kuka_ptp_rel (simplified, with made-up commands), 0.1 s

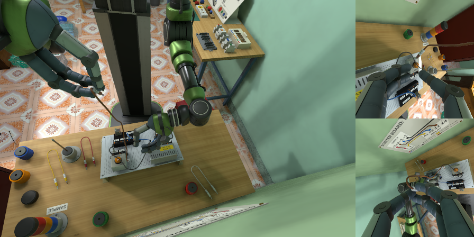R joints -8 19 123 68 -90 137, 522 19 559, 19 58 -79, -4 -80 -59, 0, tips 0 -6 146, 12 9 145, -12 0 143. L joints 9 0 86 79 -92 59, 517 84 237, 36 -62 -70, -27 -79 56, 15, tips 0 16 145, 12 -15 146, -12 -16 147. Torso joints 828. Base. Camera 733 119 801, -49 16 -86, 9 99 13

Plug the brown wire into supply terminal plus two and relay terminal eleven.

L: PTP_REL {A1 -1.31, A2 -0.69, A3 1.73, A4 -1.71, A5 2.74, A6 2.95}
L: GRIP(16.0)
